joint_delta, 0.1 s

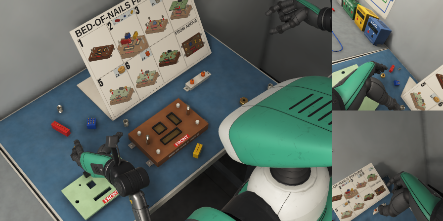R joints -8 39 69 138 78 -85 70, 367 -410 266, 61 62 -49, 70 -72 -3, 40, tips 15 8 124, 15 83 125, 6 44 75, -10 40 66, -21 39 60. L joints 11 13 -12 137 1 -74 101, 518 125 112, 63 -67 -40, -64 -74 22, 96, tips 15 12 123, 21 -106 124, 4 -106 125, -13 -107 122, -28 -104 102. Torso joints 236. Camera -102 498 1156, 42 -43 -80, -73 -68 -1

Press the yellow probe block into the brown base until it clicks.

R503461485507536526392492t500506500i500494500m500500499r500500500l500500500
